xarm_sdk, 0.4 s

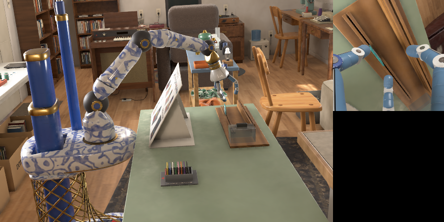R 679 110 109, 35 -3 -94, 39 -91 17, 67, tips 0 -42 147, 35 20 146, -36 20 146. Base. Camera 221 -1841 721, 8 94 -32, 99 -10 -6
arm.set_servo_cartesian([678.5, 110.5, 108.8, 169.8, -17.7, 26.4])
arm.set_gripper_position(398)
arm.move_thumb(0.0, -41.7, 147.0)
arm.move_index(35.4, 20.5, 146.4)
arm.move_middle(-35.7, 20.4, 146.4)
base.move(0.0, 0.0, 0.0)

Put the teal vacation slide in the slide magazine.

arm.set_servo_cartesian([674.9, 106.9, 89.8, 169.8, -17.9, 26.5])
arm.set_gripper_position(400)
arm.move_thumb(0.0, -41.9, 147.0)
arm.move_index(35.6, 19.9, 146.4)
arm.move_middle(-35.8, 20.6, 146.5)
base.move(0.0, -0.2, 0.0)
